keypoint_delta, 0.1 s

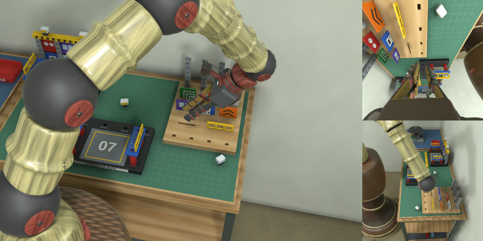R 35 934 821, -58 80 13, -20 1 -98, 18. Base. Camera 1094, 0 76 65, 100 -1 0

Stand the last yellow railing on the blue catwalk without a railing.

R508488514537523494537524494 B500500500
